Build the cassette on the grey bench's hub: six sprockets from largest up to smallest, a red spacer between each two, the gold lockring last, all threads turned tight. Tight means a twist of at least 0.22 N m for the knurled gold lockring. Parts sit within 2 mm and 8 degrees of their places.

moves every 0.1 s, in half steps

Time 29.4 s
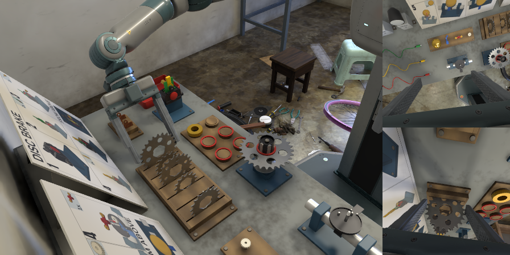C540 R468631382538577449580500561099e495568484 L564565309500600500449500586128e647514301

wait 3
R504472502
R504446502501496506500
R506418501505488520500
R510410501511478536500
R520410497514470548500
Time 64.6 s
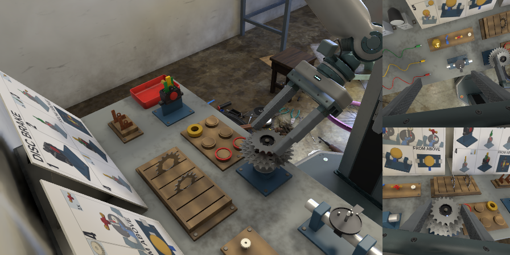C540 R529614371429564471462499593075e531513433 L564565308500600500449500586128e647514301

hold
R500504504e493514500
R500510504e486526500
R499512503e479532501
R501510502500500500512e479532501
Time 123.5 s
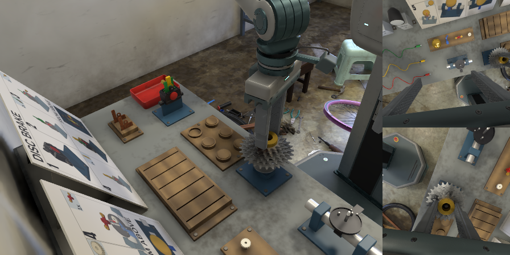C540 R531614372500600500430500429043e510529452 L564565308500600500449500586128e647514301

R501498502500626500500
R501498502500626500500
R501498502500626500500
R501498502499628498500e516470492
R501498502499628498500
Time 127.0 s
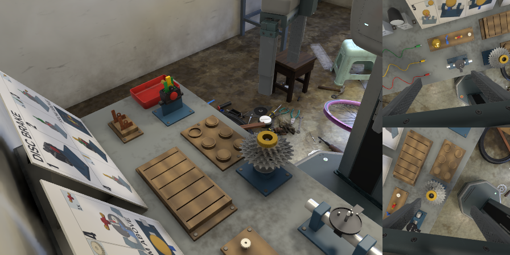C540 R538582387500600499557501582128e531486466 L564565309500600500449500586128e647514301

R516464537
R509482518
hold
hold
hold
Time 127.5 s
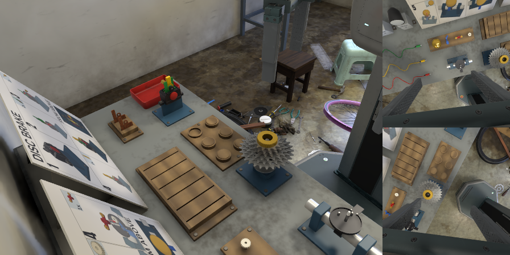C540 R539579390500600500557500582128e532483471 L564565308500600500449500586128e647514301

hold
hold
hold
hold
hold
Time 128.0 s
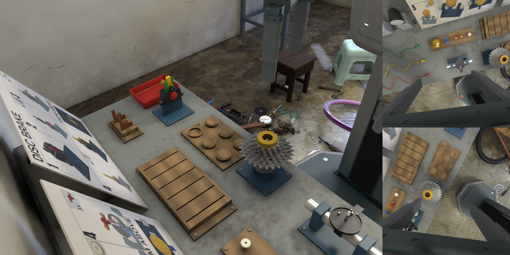C540 R539579390500600500557500582128e532483470 L564565308500600500449500586128e647514301

hold
hold
hold
hold
hold
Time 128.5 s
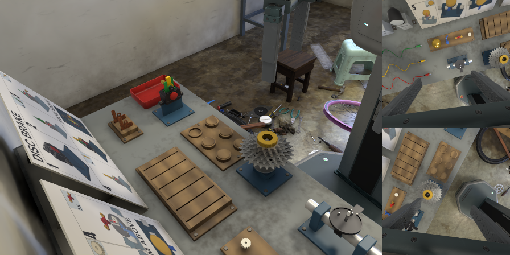C540 R539579390500600500557500582128e532483470 L564565308500600500449500586128e647514301

done
